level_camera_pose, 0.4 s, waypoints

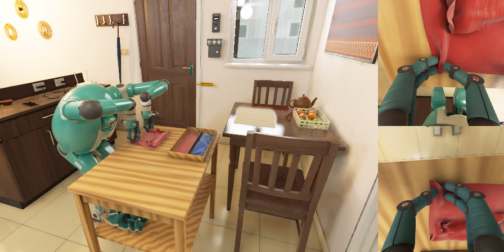R -349 579 1147, 0 100 0, 31 0 95, 13, tips 0 -15 145, 12 16 147, -12 15 146. L -286 579 1311, 1 100 0, -32 0 -95, 10, tips 0 13 145, 12 -14 146, -12 -14 146. Base. Camera 1356, 0 39 92, 100 1 0
R413645537500600500531500595013t500500500i500500500m500500500 L428645578501600500468500405010t500500500i500500500m500500500 B500500500

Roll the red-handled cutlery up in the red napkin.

R413645537500600500531500595000t500506501i500491500m500494501 L428645575501600500468500405000t500494500i500506500m500505500
